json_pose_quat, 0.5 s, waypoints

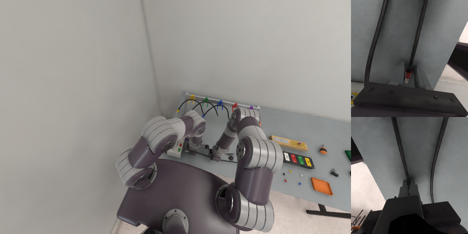R 335 -167 800, 0 0 -100, 100 1 0, 7. L 332 -11 795, 0 0 -100, -100 -3 0, 28. Base. Camera 12 20 1690, 55 17 -82, 30 -96 0
{"right": {"position": [0.335, -0.167, 0.800], "rotation": [0.002, -0.704, -0.711, 0.000], "gripper": 0.007}, "left": {"position": [0.332, -0.011, 0.795], "rotation": [0.001, 0.719, -0.695, 0.000], "gripper": 0.028}, "base": [0.000, 0.000, 0.000]}

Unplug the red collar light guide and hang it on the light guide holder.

{"right": {"position": [0.336, -0.167, 0.819], "gripper": 0.000}, "left": {"position": [0.333, -0.012, 0.816]}}
